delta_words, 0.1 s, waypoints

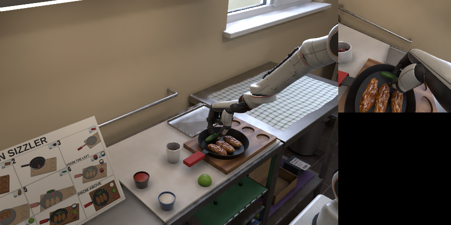R 195 742 1103, -20 98 -5, -55 -7 83, 7, tips 18 48 176, 23 87 177, 9 64 89, -14 61 79, -31 60 71. Base. Camera 798, 0 50 87, 100 0 0

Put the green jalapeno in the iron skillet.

R right 1 tipaway 0 open 2t500499500i499502500m500499500r500499500l500500501 B500500500
